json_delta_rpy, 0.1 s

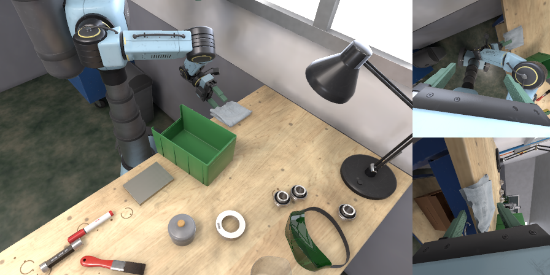R 427 -199 8, 51 -80 -30, 17 -25 95, 70. L 355 -39 398, 0 0 -100, 0 -100 0, 110. Camera 237 -1047 804, 10 65 -76, 99 -15 0

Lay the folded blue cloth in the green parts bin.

{"right": {"position": {"x": 2.5, "y": -4.3, "z": 2.4}}, "left": {"position": {"x": 0.0, "y": -0.1, "z": 0.0}}}
